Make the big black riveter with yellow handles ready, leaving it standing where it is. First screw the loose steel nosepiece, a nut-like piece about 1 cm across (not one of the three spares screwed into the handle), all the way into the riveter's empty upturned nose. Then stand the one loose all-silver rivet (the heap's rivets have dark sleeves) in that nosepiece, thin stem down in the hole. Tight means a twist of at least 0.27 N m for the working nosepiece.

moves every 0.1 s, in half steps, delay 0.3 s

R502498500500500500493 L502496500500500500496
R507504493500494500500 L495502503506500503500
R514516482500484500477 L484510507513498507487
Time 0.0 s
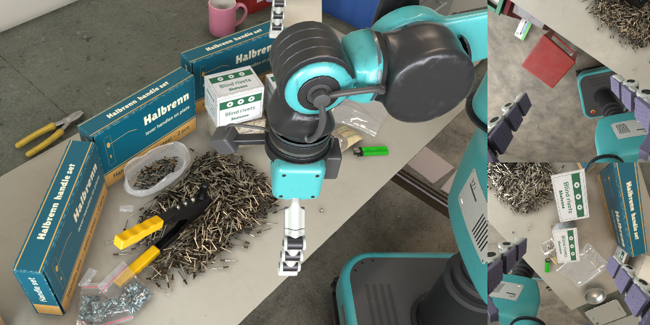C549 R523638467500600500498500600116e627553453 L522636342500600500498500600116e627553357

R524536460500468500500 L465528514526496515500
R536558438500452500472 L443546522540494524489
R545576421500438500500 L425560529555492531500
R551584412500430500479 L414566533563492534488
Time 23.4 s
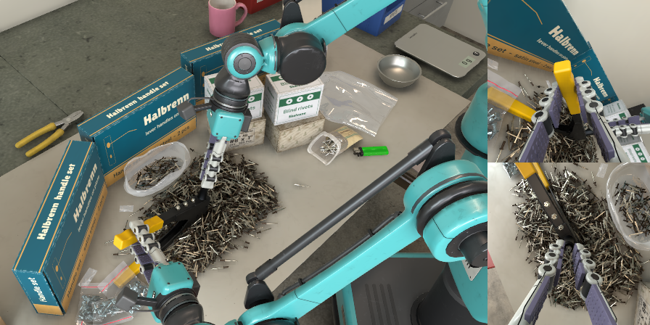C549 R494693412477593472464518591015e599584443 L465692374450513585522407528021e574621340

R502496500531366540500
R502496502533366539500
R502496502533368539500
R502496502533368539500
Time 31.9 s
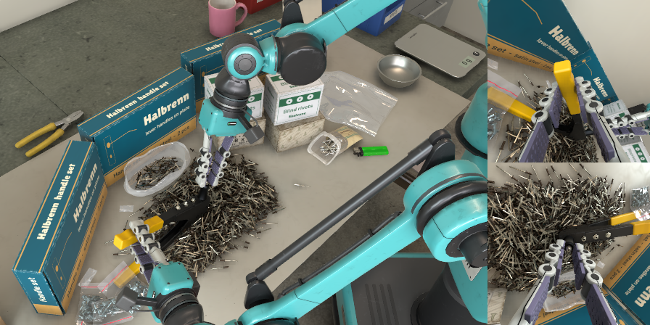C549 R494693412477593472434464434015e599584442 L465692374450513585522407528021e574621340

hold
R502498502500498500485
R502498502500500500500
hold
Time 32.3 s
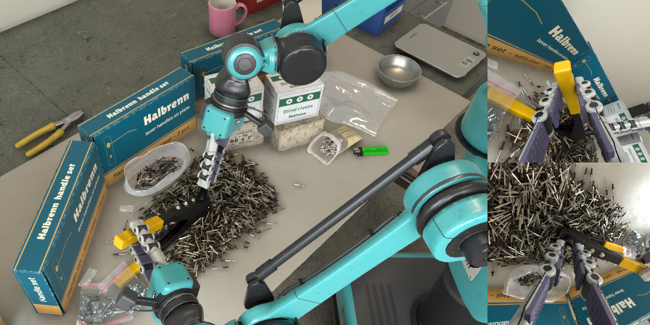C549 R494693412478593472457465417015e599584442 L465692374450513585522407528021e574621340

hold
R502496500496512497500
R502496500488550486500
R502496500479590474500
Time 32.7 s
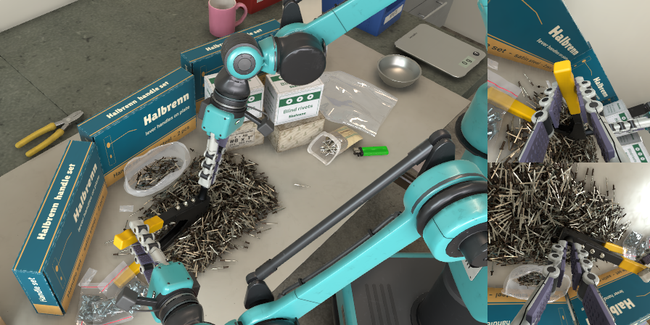C549 R494693412478593472458465416008e599584442 L465692374450513585522407528021e574621340

R502496500472618466500
R502496500468630463500
R502496502467632461500
R502496502467632461500
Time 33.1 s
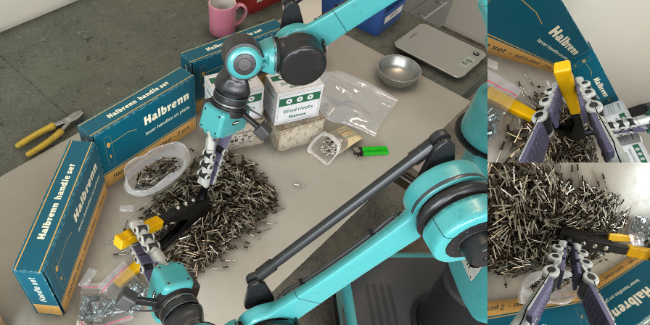C549 R494693412478593472426465443008e599584442 L465692374450513585522407528021e574621340

R502496502467632461500
R502496502469632460500
R502496500467632459500
R502496500467632459500
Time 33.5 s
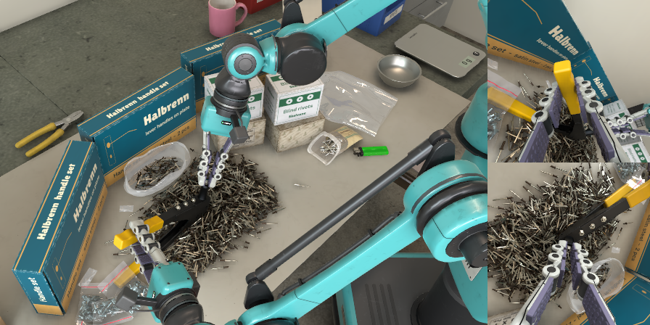C549 R494693412477593472403481516008e599584442 L465692374450513585522407528021e574621340

R502496500467634461500
R502496500469634461500
R502496500469634461500
R502496500467632461500
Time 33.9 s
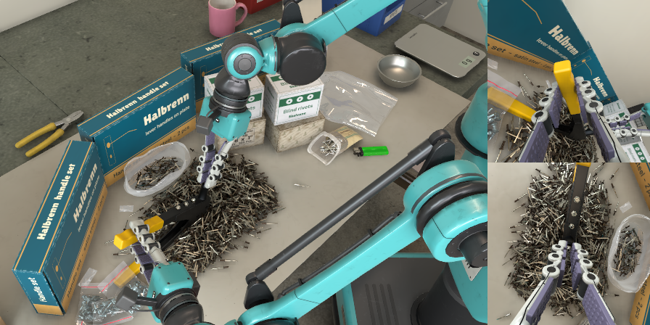C549 R494693412477593472440509579008e599584442 L465692374450513585522407528021e574621340

R502496500467632461500
R502496502467632461500
R502496500467632461500
R502496500467632461500
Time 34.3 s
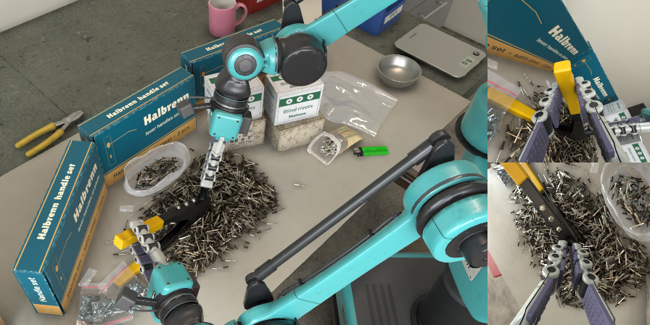C549 R494693412477593473514531594008e599584442 L465692374450513586522407528021e574621340

R502496500467634461500
R502496500467634461500
R502496500467634461500
R502496500467632461500
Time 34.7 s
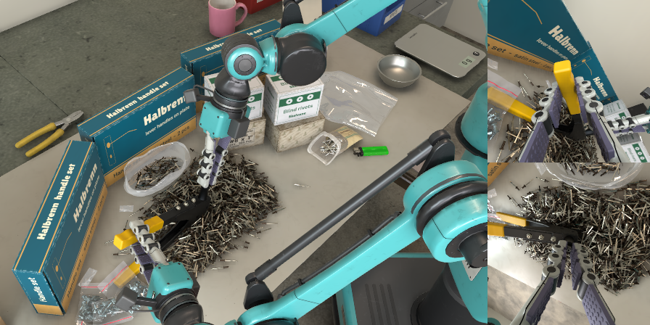C549 R494693412477593473579534551008e599584442 L465692374450513586522407528021e574621340

R502496500467632461500
R502496500467632461500
R502496500467632461500
R502496500470620466500
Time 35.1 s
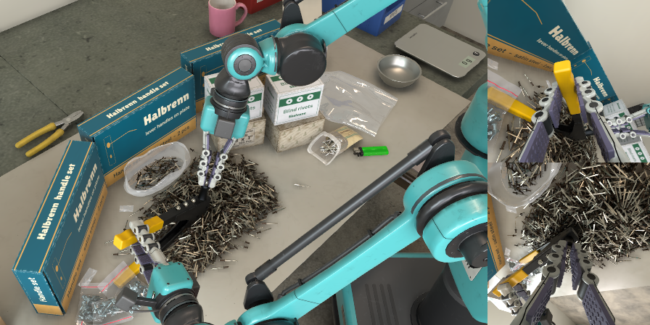C549 R494693412478594473596516476008e599584442 L465692374450513585522407528021e574621340

R502496500480584476500
hold
hold
hold
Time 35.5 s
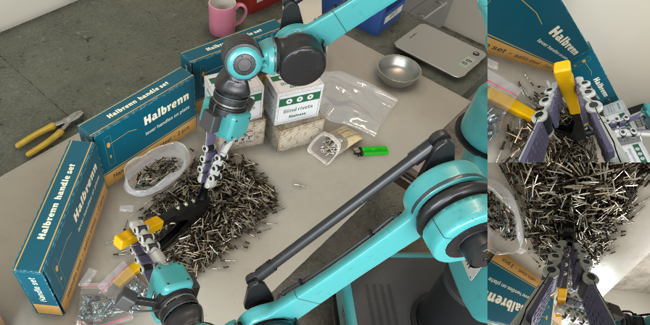C549 R494693412478593472560491421008e599584442 L465692374450513585522407528021e574621340

hold
R500496500500500500510
R500496500500500500507
hold
R502496502
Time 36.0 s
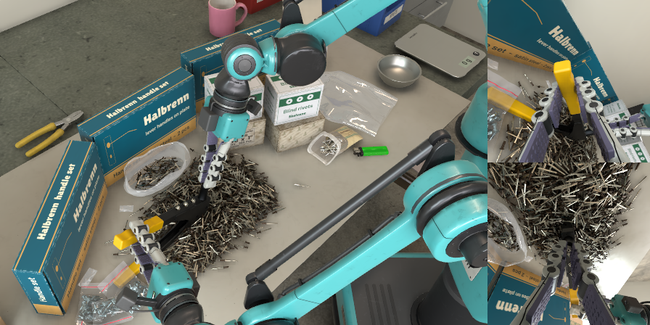C549 R494693412478594473555489417008e599584442 L465692374450513585522407528021e574621340

R504496503500498502500
R504496503506470509500
R502496502516430521500
R502496502525394531500
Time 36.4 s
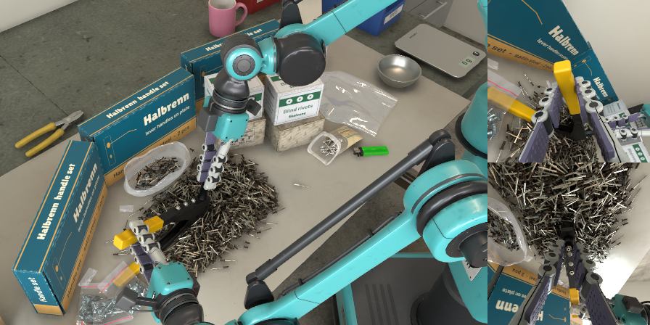C549 R494693412478594473555489417015e599584442 L465692374450513585522407528021e574621340

R502496500530374536500
R502498500531368539500
R502498500533368541500
R502498500533368541500
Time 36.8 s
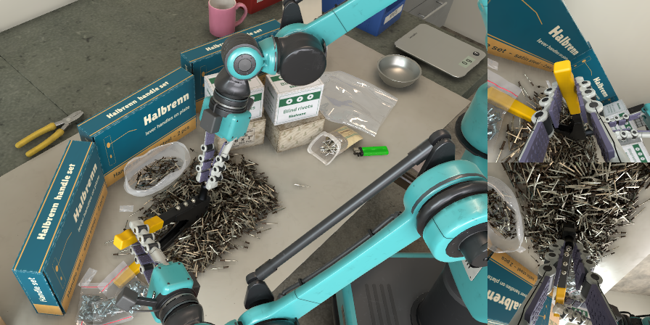C549 R494693412478593472582503444015e599584442 L465692374450513585522407528021e574621340

R502496500533368541500
R502496502533368539500
R502496502531366539500
R502496502531366539500
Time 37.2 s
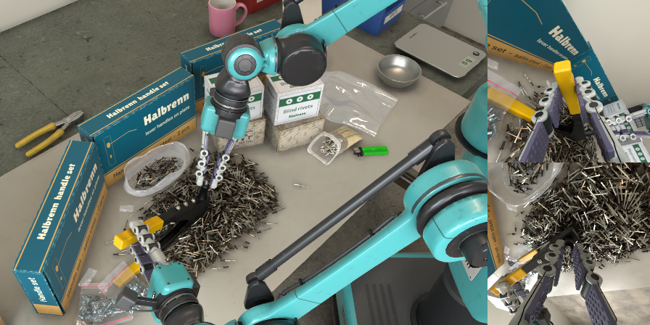C549 R494693412477593473594528517015e599584442 L465692374450513585522407528021e574621340

R500496500531366539500
R502496500533368539500
R502496500533368539500
R502496500533368541500
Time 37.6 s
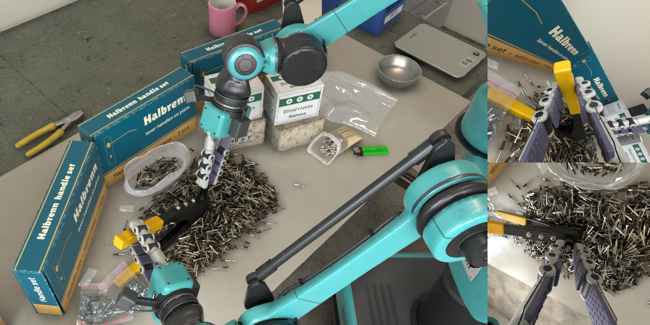C549 R494693412477593472540535585015e599584442 L465692374450513585522407528021e574621340

R502496502531368540500
R502498502531368540500
R502498502533368539500
R502498500533368539500
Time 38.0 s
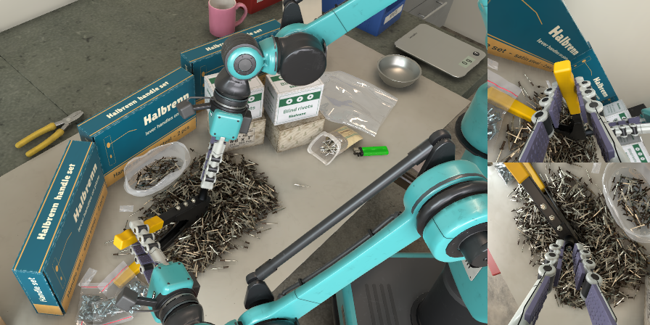C549 R494693412477593472473521594015e599584442 L465692374450513585522407528021e574621340

R502496500533366539500
R502496500533366539500
R502496500531366540500
R502496500531368540500
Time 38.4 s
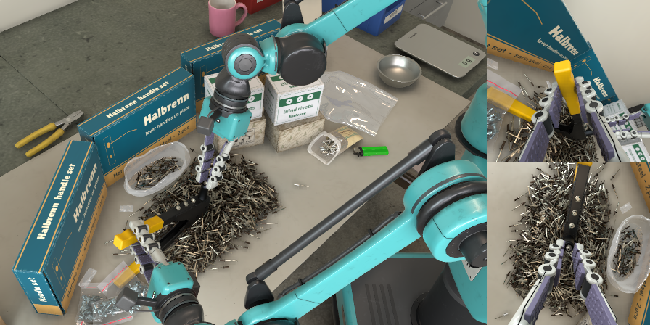C549 R494693412477593472414494550015e599584442 L465692374450513585522407528021e574621340

R502496502531368540500
R502496502533368539500
R502496502533368539500
R502498500525398531500
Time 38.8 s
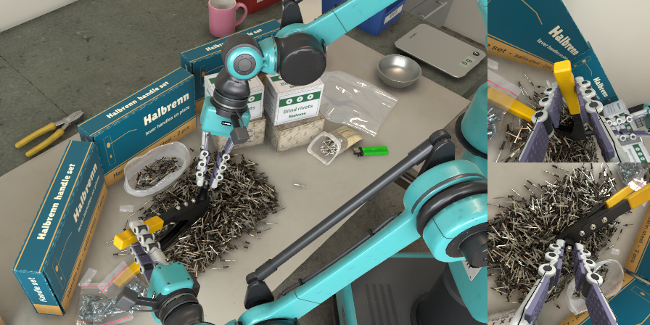C549 R494693412477593472408470476015e599584442 L465692374450513585522407528021e574621340

R502498500515438519500
hold
R502496502502492502485
hold
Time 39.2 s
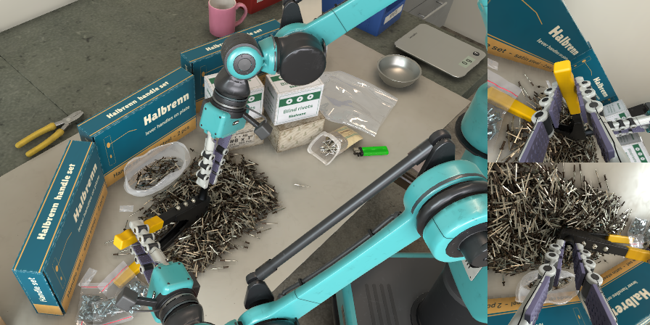C549 R494693412477593472452465420015e599584442 L465692374450513585522407528021e574621340

hold
hold
hold
hold
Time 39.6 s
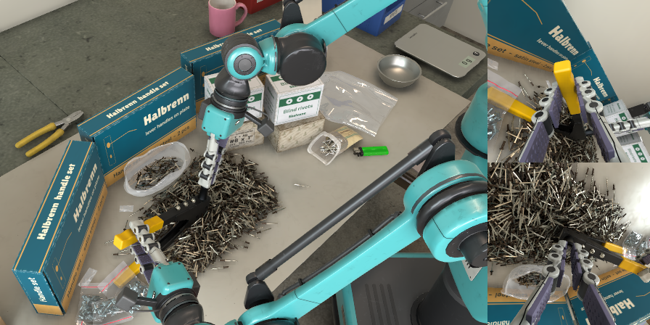C549 R494693412478593472458465416008e599584442 L465692374450513585522407528021e574621340

R502496500494532491500
R502496500485562483500
R502496500478586476500
R502496500477592473500
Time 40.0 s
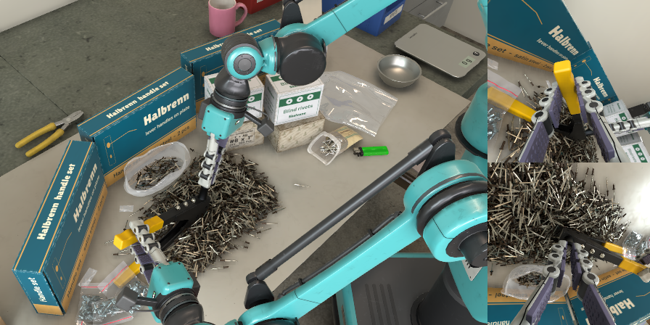C549 R494693412478593472457465417008e599584442 L465692374450513585522407528021e574621340

R502496500477594471500
R502496500477594471500
R502496502477596471500
R502496502477596473500
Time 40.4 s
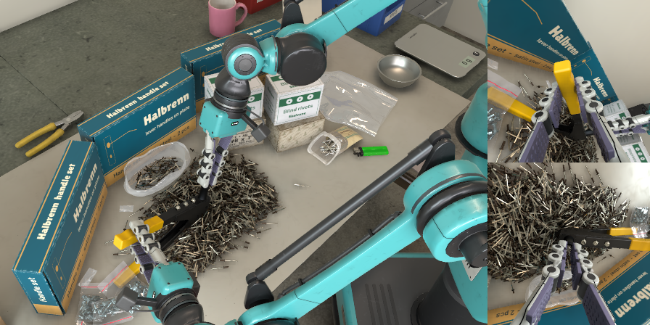C549 R494693412477593472421466449008e599584442 L465692374450513585522407528021e574621340

R502496502477596473500
R502496502477596473500
R502496500477596471500
R502496500477596471500
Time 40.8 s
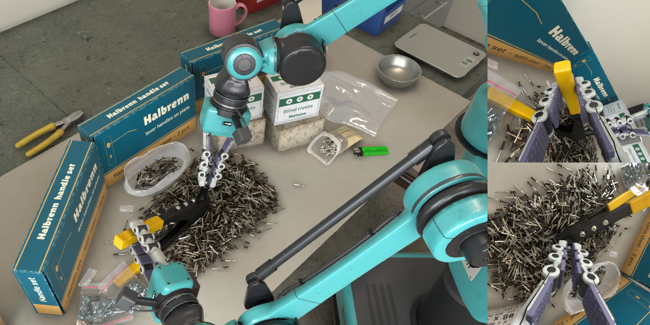C549 R494693412477593472403477502008e599584442 L465692374450513585522407528021e574621340

R502496500477596471500
R502496500477596473500
R502496500477594473500
R502496502477594473500
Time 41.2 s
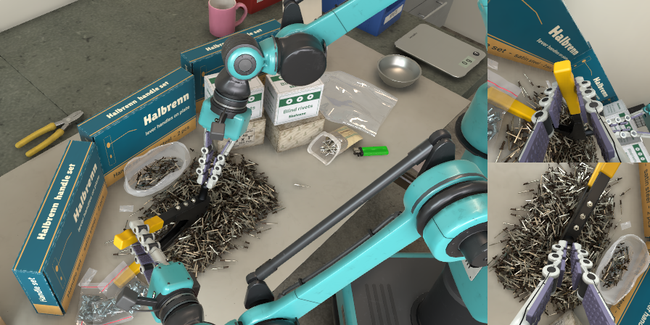C549 R494693412477593473416496555008e599584442 L465692374450513585522407528021e574621340

R502496502475596471500
R502496502475596471500
R502496502477596471500
R502496500477596471500
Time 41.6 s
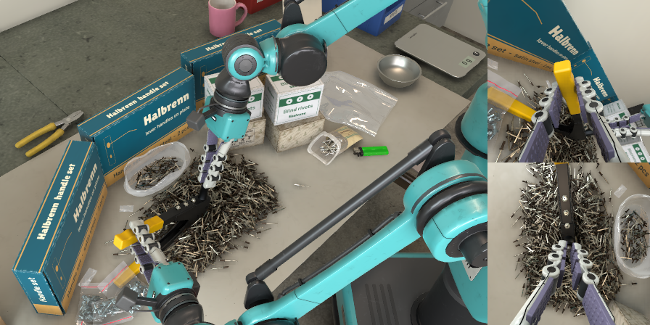C549 R494693412477593473457515589008e599584442 L465692374450513585522407528021e574621340

R502496500477596473500
R502496500477596473500
R502496500477594473500
R502496500477594471500
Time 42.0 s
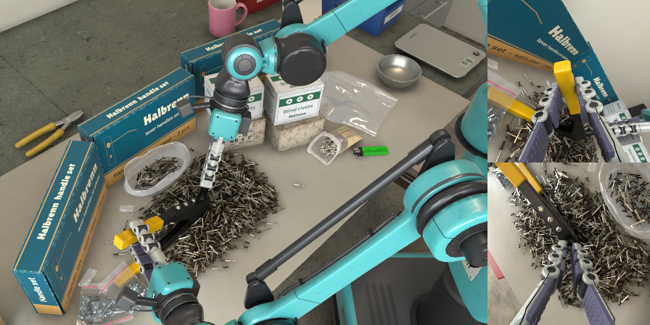C549 R494693412477593473513531594008e599584442 L465692374450513585522407528021e574621340

R502496500475596471500
R502496500502494502500
hold
hold
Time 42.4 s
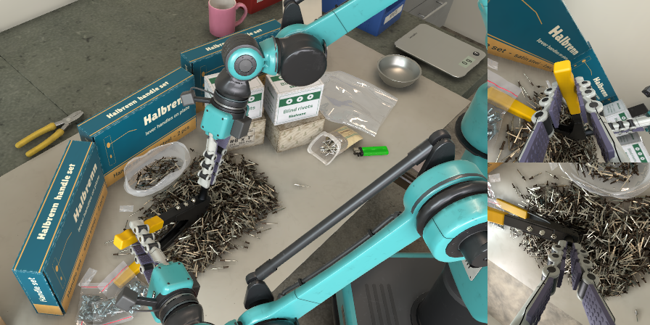C549 R494693412477594473563535569008e599584442 L465692374450513586522407528021e574621340

hold
hold
R502496502500500500512
hold
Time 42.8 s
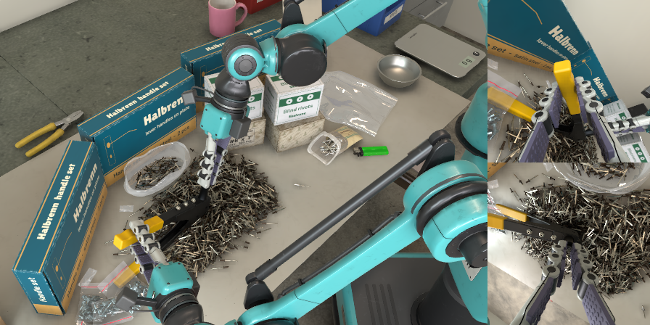C549 R494693412477593473556535575008e599584442 L465692374450513585522407528021e574621340

hold
hold
hold
hold
hold
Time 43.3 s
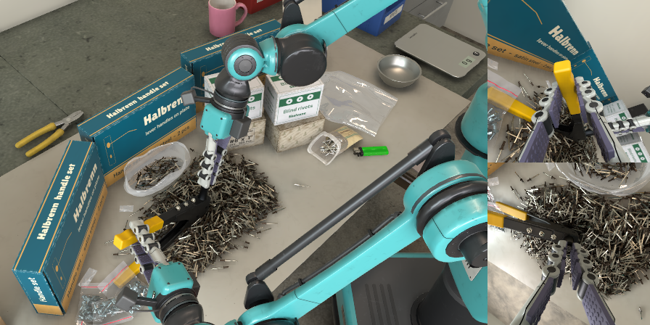C549 R494693412477594473555535575014e599584442 L465692374450513585522407528021e574621340

R504492503
R505484505500498502500
R507474507505490507500
R509468508513480515500
R511470506527464528500
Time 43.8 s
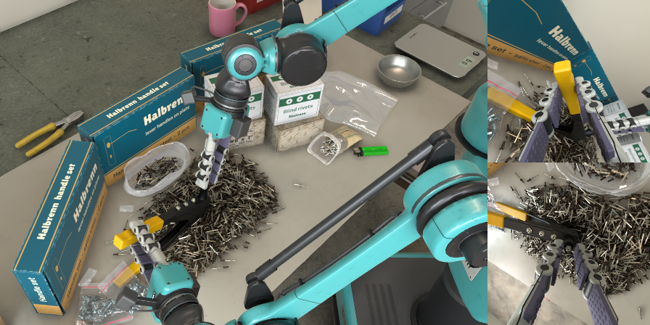C549 R494693412477593473555535575020e599583442 L465692374450513585522407528021e574621340

R511476504542448538500
R509484504553436545500
R508486501560432546500
R506488503567430543500
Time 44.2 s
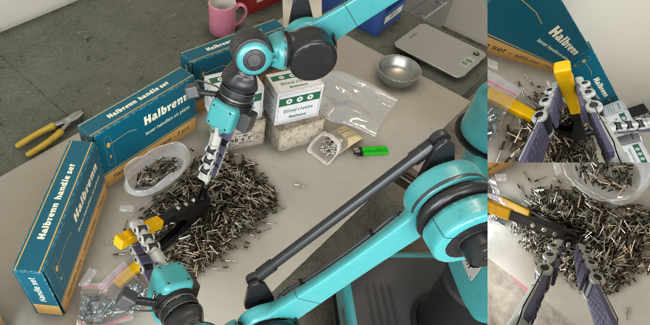C549 R495688413469593480537531587020e605580442 L465692374450513585522407528021e574621340

R506486501572432540500
R506488501575434535500
R508486501578436531500
R506488501583440526500
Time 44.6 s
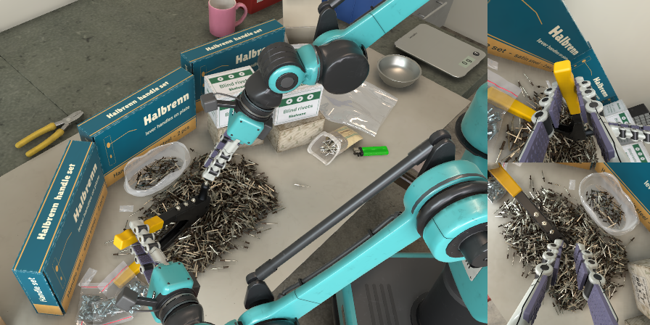C549 R496687413451587497495501600020e611576439 L465692374450513585522407528021e574621340

R504488503586442520500
R502492502589444515500
R497496506592446511500
R495498505595448506500
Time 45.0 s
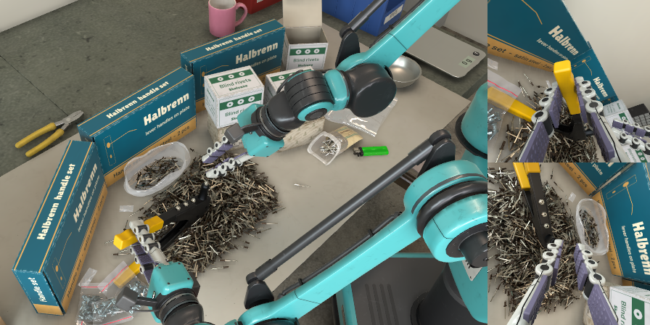C549 R497685413436575514465454582020e613576434 L465692374450513585522407528021e574621340

R493500507597452502500
R495500507598458498500
R495500507601462495500
R495498505601466491500
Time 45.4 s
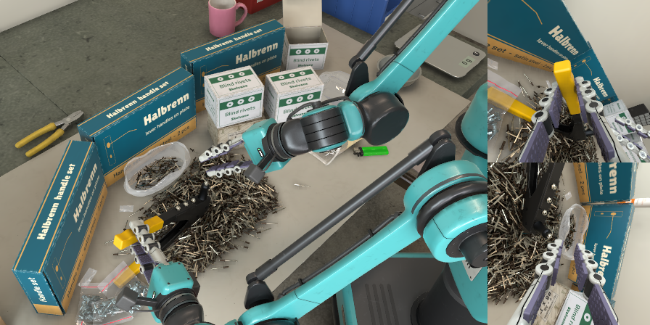C549 R496685414425560529449421534020e609580428 L465692374450513585522407528021e574621340

R493498507604470487500
R493498507603474485500
R493500507603480483500
R495504505595484481500
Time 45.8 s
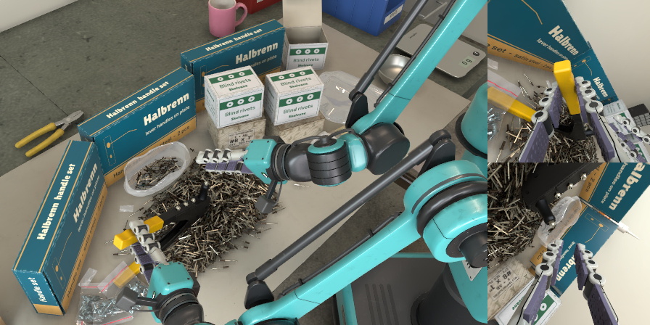C549 R495686415420542542445421475020e602587421 L465692374450513585522407528021e574621340

R494508501583490483500
R494518499557494488500
R493526495532498494500
R495528493
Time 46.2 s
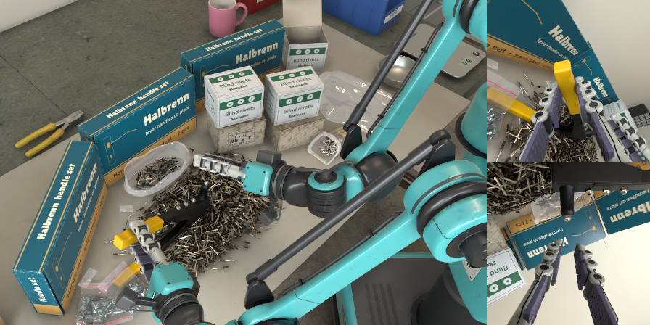C549 R493687415418523552444453432020e595596414 L465692374450513585522407528021e574621340

R495522493
R497514495
hold
hold
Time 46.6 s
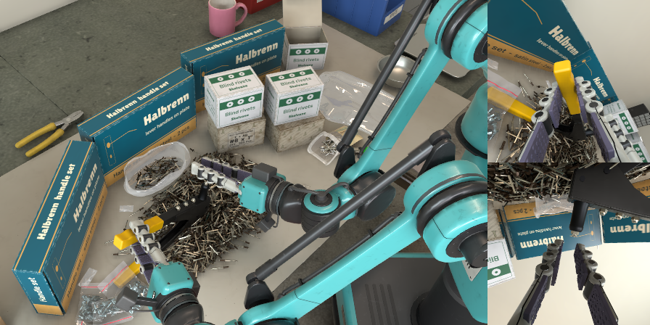C549 R492691414418518554443464426020e591603410 L465692374450513585522407528021e574621340

hold
R502498500
R502502500500500500496
R500508498
R501512496500500500494
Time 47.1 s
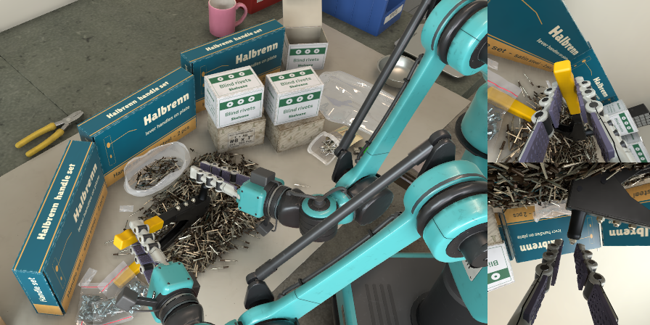C549 R492692414418518554443464426020e591604410 L465692374450513585522407528021e574621340

R499512496
R501508496
R500504498
hold
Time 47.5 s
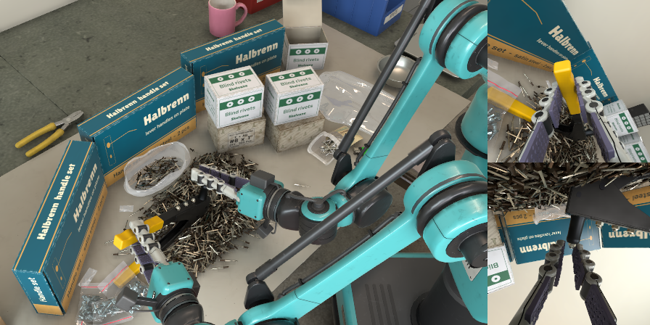C549 R491695413418518554443464426014e590606409 L465692374450513585522407528021e574621340

hold
R502496502500500500486
hold
hold
hold
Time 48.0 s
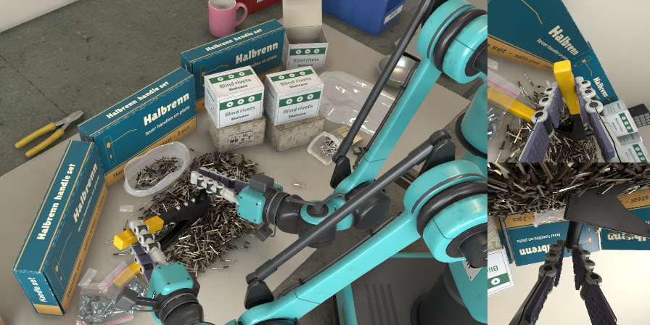C549 R491695413418518554443464426014e590607408 L465692374450513585522407528021e574621340

hold
hold
hold
R502498502498506498500
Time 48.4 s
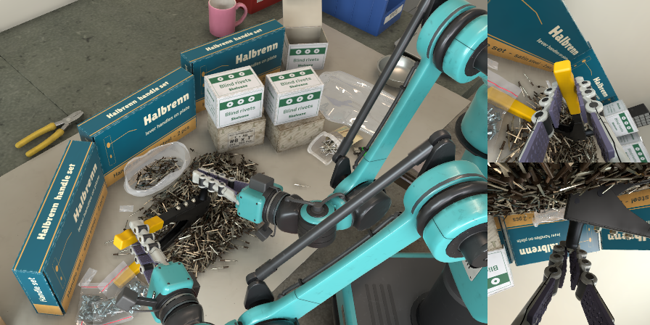C549 R491695413418518554443465426004e590607409 L465692374450513585522407528021e574621340

R504498503497514495500
R504498503495520493500
R504498503493522493500
R504498503493522493500
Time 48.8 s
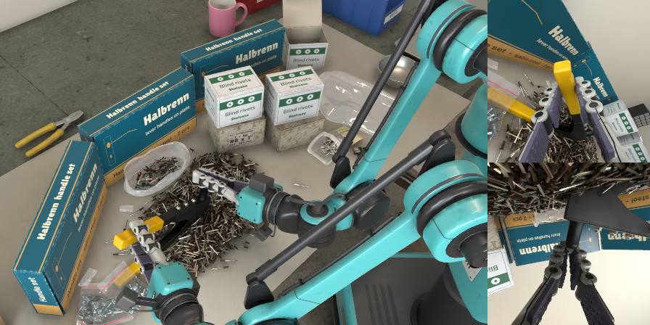C549 R491695413419518556442465427004e590607408 L465692374450513585522407528021e574621340

R504498503493520493500
R504498503493520493500
R504498503493522493500
R504498503493522493500
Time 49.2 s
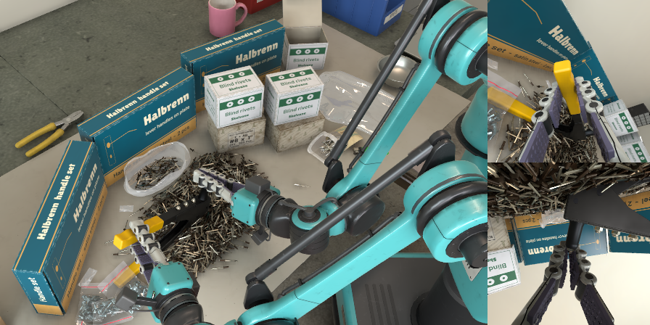C549 R492695413427523564432465435003e590607407 L465692374450514585522407528021e574621340

R502498502493522493500
R502498502493522493500
R502498502493522493500
R504498503493522493500
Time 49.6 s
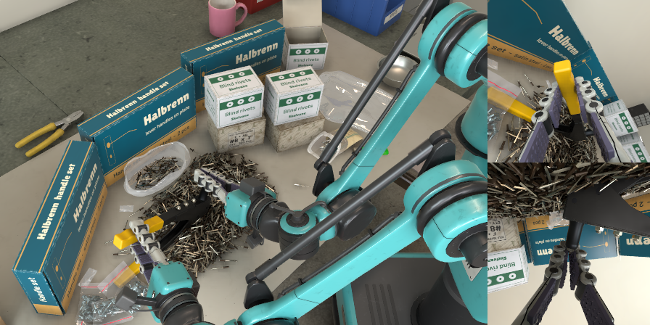C549 R492695413436527572424466445003e590608407 L465692374450514585522407528021e574621340

R504498503493522493500
R504498503493522493500
R504498503493522493500
R502498502495516495500
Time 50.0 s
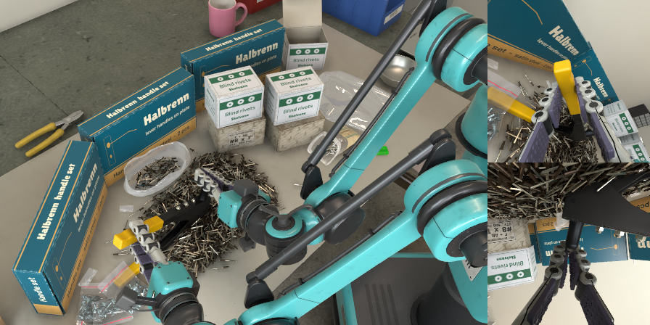C549 R492695413446532578417467455003e589610406 L465692374450514585522407528021e574621340

hold
hold
hold
hold
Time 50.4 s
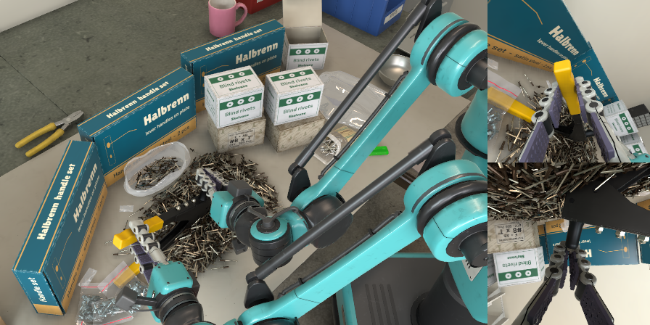C549 R492696413455535582412468465003e588612406 L465692374450514585522407528021e574621340

R502498502498502498514
hold
hold
hold
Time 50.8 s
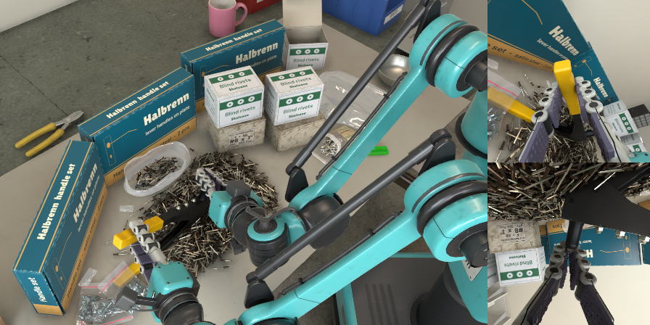C549 R492696413456535582412468466003e587612406 L465692374449514585522407528021e574621340

hold
hold
hold
hold
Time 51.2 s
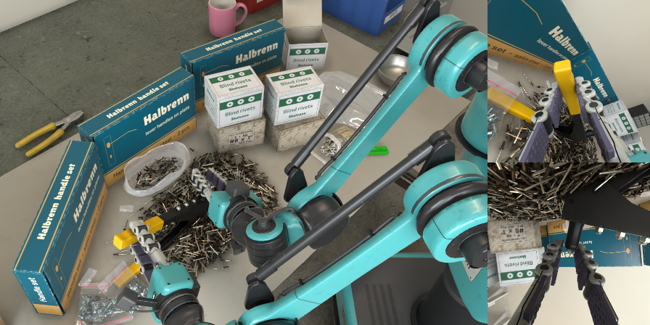C549 R492696413456536583411469466020e587612406 L465692374449513585522407528021e574621340

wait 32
R504490501
R506484499
R514470492
R523460486496502501500
R537456485485508503500
